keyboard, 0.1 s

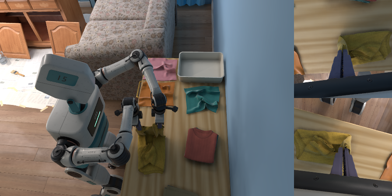R -200 1350 798, 7 100 0, 3 0 100, 4. L -76 1333 795, -7 100 1, -3 1 -100, 3. Base. Camera 1493, -9 79 60, 99 11 0

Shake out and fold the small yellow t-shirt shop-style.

R> s5 i1 x2 L> f1 s6 x3
